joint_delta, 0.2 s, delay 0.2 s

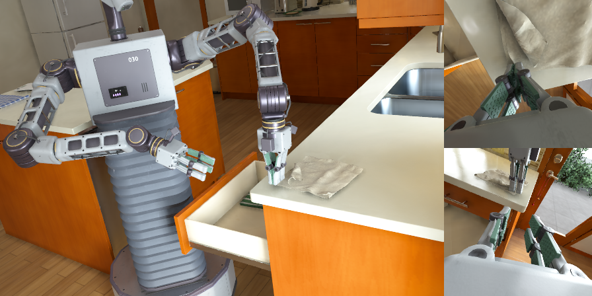R joints 62 23 -82 101 -155 31 44, 591 192 970, 53 76 -38, 82 -57 0, 40. L joints -63 142 35 70 128 -61 147, 695 385 943, 6 -7 -100, 71 70 0, 1. Torso joints 345. Camera 1808 94 1546, -91 12 -39, 19 97 -14

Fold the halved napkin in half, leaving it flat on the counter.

L497501501498501501499512
